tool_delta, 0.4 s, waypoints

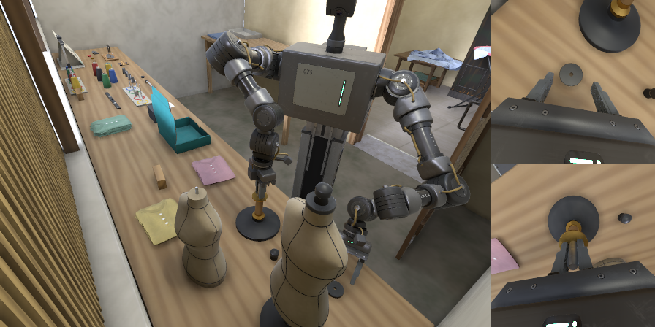R 66 644 725, 0 100 1, 38 1 -92, 16. L 302 751 486, -30 81 -50, -86 0 52, 72. Camera 1582, 1 58 81, 100 -2 0

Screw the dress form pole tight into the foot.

R500500501500501596484 L500500500
